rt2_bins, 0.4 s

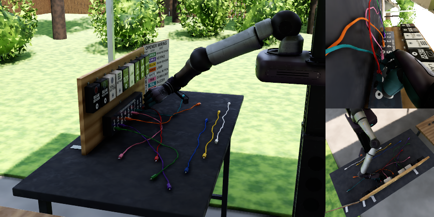R 675 -127 43, 76 16 -63, -3 98 21, 2, tips 18 34 106, 19 57 108, 7 46 62, -10 43 55, -22 42 50. Base. Camera 82 1642 645, 26 -92 -31, -96 -27 0

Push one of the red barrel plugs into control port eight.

0 131 128 128 128 126 128 255 128 128 128 128 128 128 128 128 128 128 128 128 128 128 128 128 128 128
